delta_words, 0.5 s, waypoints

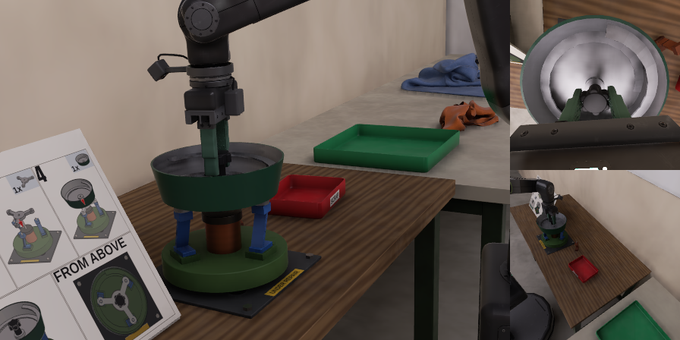R -74 280 1036, 0 100 0, 29 0 96, 39. Base. Camera 465, -2 27 96, 100 6 0

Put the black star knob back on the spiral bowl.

R right 1 down 5 cw 50 close 10 B500500500
